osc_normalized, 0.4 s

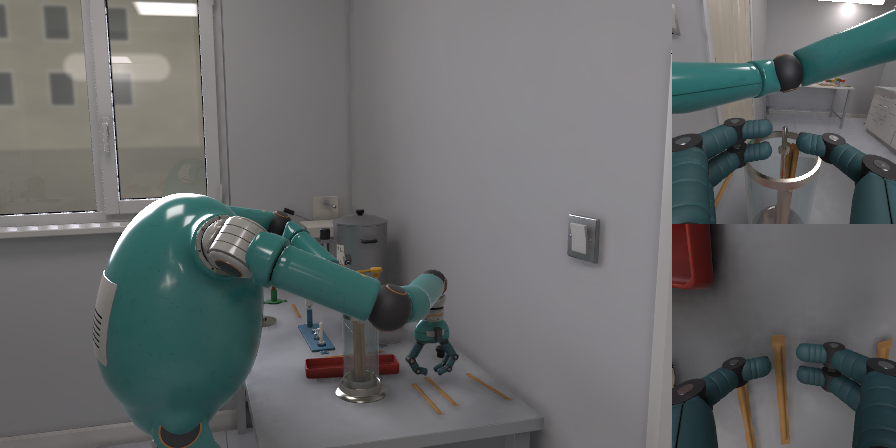R 522 -241 20, 1 1 -100, 97 -23 0, 21, tips 0 -20 129, 12 19 131, -12 19 131. L 342 -185 232, -26 -96 0, -96 26 1, 21, tips 0 20 129, 12 -18 131, -12 -18 131. Base. Camera -356 -1368 614, 47 87 -15, 88 -48 -2

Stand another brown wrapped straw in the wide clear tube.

[-0.025, 0.001, -0.055, 0.000, 0.000, 0.000, 0.66, 0.000, 0.000, 0.000, 0.000, 0.000, 0.000, 0.000, 0.000, 0.000, 0.000, 0.000, 0.000, 0.000, 0.000, 0.000, 0.67, 0.000, 0.000, 0.000, 0.000, 0.000, 0.000, 0.000, 0.000, 0.000, 0.000, 0.000, 0.000]
